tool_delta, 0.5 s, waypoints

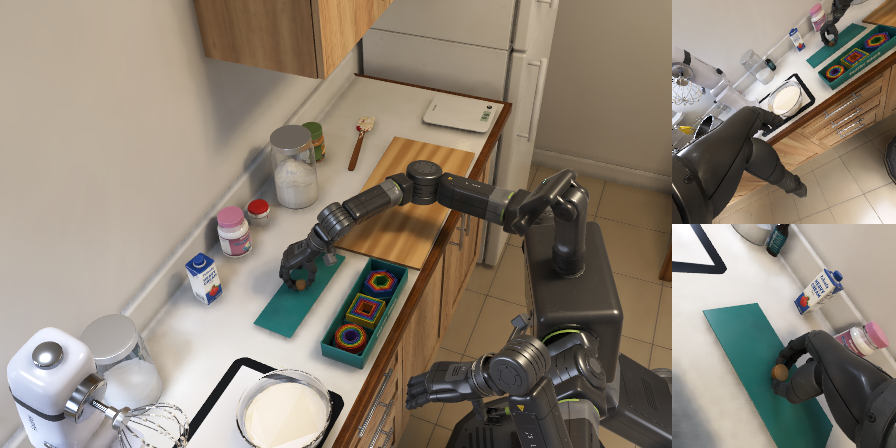R -173 1299 1157, 0 100 0, -100 0 -4, 22, tips 15 27 124, 24 65 126, 6 64 126, -10 41 66, -21 39 60. L 132 1048 639, 0 100 0, 90 0 -43, 96, tips 15 12 123, 21 -106 124, 4 -106 125, -13 -107 122, -28 -104 102. Base. Camera 1331, -4 69 73, 100 6 0

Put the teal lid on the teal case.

R500500480500501500483t502521494i498487497m499490496r500500495l501501495 L500500500500500500500 B500500500
